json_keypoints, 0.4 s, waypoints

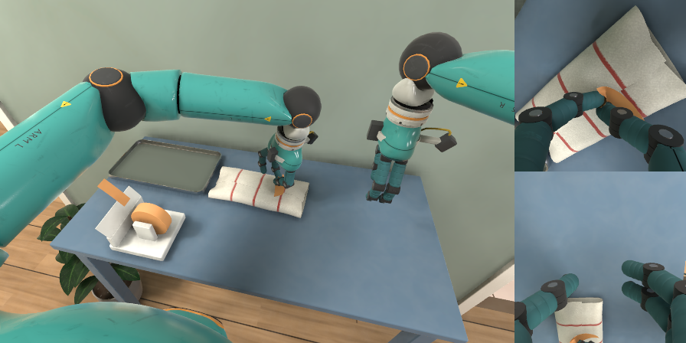R 494 -245 158, -3 0 -100, -100 2 3, 41, tips 0 -30 145, 12 29 146, -12 29 147. L 552 -39 66, 18 17 -97, -68 -69 -25, 9, tips 0 5 143, 12 -5 144, -12 -38 147. Base. Camera 87 -108 539, 70 17 -69, 24 -97 0
{"right": {"points": [497.0, -244.9, 277.7, 524.4, -245.5, 157.0, 463.3, -244.1, 158.6], "thumb": [0.0, -29.5, 145.0], "index": [11.5, 28.6, 146.4], "middle": [-11.5, 28.8, 147.0]}, "left": {"points": [530.7, -59.9, 182.3, 542.1, -49.3, 62.5, 561.7, -29.5, 69.5], "thumb": [0.0, 4.8, 143.3], "index": [11.5, -4.6, 144.0], "middle": [-11.5, -37.6, 146.7]}, "base": [0.0, 0.0, 0.000]}

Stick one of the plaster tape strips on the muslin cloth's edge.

{"right": {"points": [497.3, -244.3, 277.7, 525.2, -244.9, 157.0, 463.2, -243.5, 158.6], "thumb": [0.0, -29.8, 145.1], "index": [11.5, 28.6, 147.2], "middle": [-11.5, 28.7, 147.0]}, "left": {"points": [526.5, -68.0, 159.4, 547.0, -49.6, 41.9, 564.5, -31.4, 50.8], "thumb": [0.0, 3.5, 142.7], "index": [11.5, -2.1, 142.8], "middle": [-11.5, -38.0, 146.8]}, "base": [-0.6, 0.2, 0.000]}
